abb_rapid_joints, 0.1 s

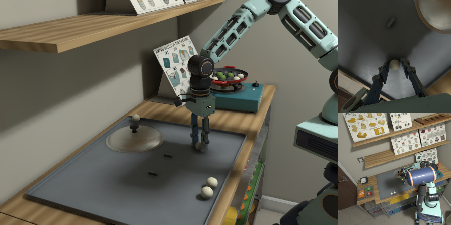R joints -16 44 48 105 -41 51 -1, 331 381 34, 0 0 -100, 100 -10 0, 42. Torso joints 353. Base. Camera -445 1084 595, 74 -55 -39, -60 -80 -2
MoveAbsJ [-15.9,43.5,48.3,104.5,-41.3,51.4,-0.6], vmax, fine, tool0;
g_MoveTo 42.1;
Set_torso [352.9];
Set_base [0.0,0.0,0.0];

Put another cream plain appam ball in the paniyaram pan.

g_MoveTo 35.1;
